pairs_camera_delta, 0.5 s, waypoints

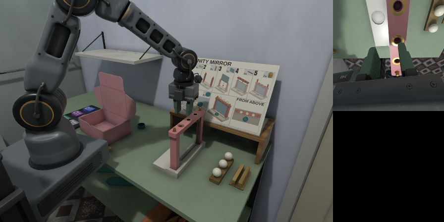R 64 -3 707, 3 89 45, 88 19 -43, 35. Base. Camera 523, -1 -91 -42

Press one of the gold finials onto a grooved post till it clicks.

position x=-95 y=+26 z=+34 rotation rx=+11.8 ry=-32.0 rz=-17.1 | base forward=+0 left=+0 turn_left=+0.0
